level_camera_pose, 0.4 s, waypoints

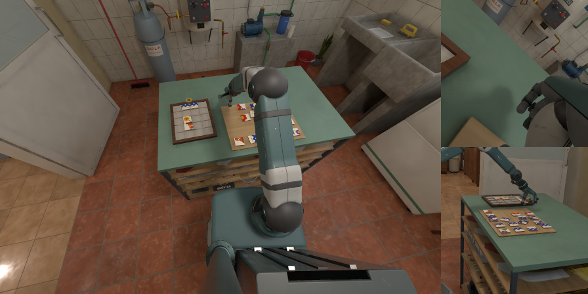R 49 678 733, 0 100 1, -16 -1 99, 33, tips 15 14 109, 16 80 110, 6 43 74. Base. Camera 723, 0 87 50, 100 0 0
R512670433500600501484499599033t500500500i500500500m500500500 B500500500

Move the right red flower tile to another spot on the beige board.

R534673429507600501487500599033
